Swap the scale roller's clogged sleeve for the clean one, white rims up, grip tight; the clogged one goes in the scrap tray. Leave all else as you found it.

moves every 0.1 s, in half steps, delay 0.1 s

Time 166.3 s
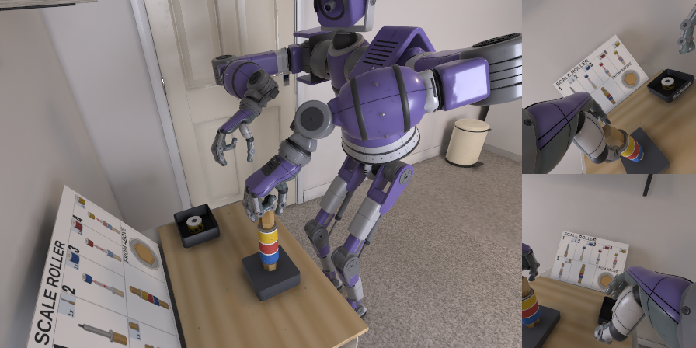C531 R479595425505591458406489466058t515510624i524583625m506583625r490540566e468555522 L498601372501600501592499539025t515481624i515425625m507457574r490460565e593532368

L497498499500396500500
L497500499500386500500
L498500501498386501500e394476521
L500500500499386498500e395492525
L500502500501386497500
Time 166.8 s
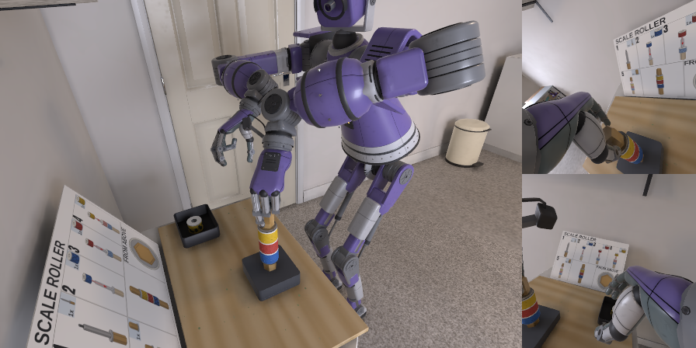C531 R479595425505591458406489466058t515510624i524583625m506583625r490540566e468555522 L498601372499600500520500598025t515481624i515425625m507456574r490460566e573528370

L500500500501386497500t500496500i500504500e405508532
L501500502499384498500t500490500i500509500
L501502502501402497500t500489500i500511500
L499502503501444497500t500496499i500503499
Lt501493498i501507498m500500498r500500498
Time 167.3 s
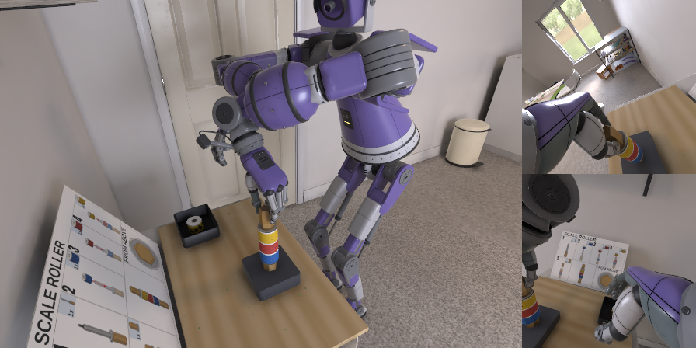C531 R479595425505591458406489466058t515510624i524583625m506583625r490540566e468555522 L498601372499600500432500573014t515473625i515433626m507456574r490460566e551530378

Lt502487496i502512496m500500497r500500497
L500498500500500500500t501486496i502514496
L500498500t501485496i502514496m500500497r500500497
L500498500500514500500i502514496m500500497r500500497
L500498500500550500500m500500497
